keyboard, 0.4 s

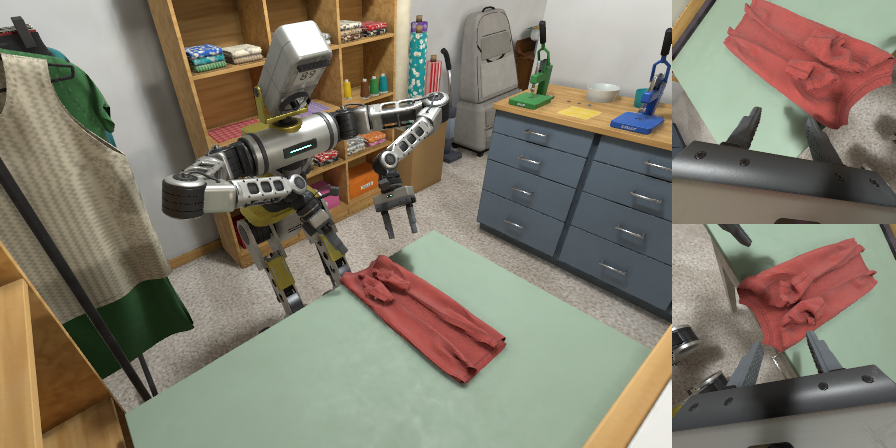R -34 641 809, 55 79 -26, 25 -46 -85, 61. L 146 643 865, 17 75 -64, -83 46 31, 61. Base. Camera 1523, -4 57 82, 100 7 0

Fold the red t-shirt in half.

R> a8 f2 s19 k7 q10 l2 z7 L> a31 f1 w10 k1 e15 l8 z6
